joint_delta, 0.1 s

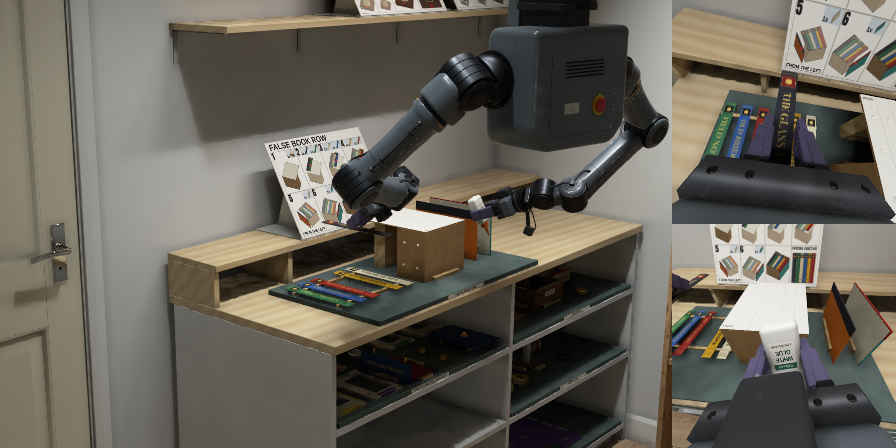R joints 22 60 -92 117 52 -25 32, 422 -210 208, 89 26 -37, 34 -93 16, 43. L joints 36 33 -78 100 25 -71 -117, 561 128 204, 76 13 -64, 17 -99 0, 30. Torso joints 699. Base. Camera -1640 1940 911, 76 -60 -24, -62 -78 0

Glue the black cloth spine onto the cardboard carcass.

R500500500500501500499496 L504506512523491481496497 B500500500
